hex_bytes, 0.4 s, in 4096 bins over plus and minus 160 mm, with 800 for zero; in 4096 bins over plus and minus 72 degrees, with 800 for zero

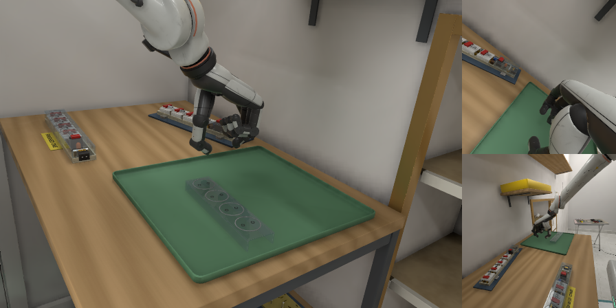R 4 302 754, 0 100 1, 80 -1 60, 34, tips 22 29 161, 22 105 163, 9 62 105, -14 57 94, -30 56 85. Camera 365, 3 38 92, 100 -8 0

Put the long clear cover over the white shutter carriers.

35855D80380780B879C0C800800800800800800800800800800800800800800800
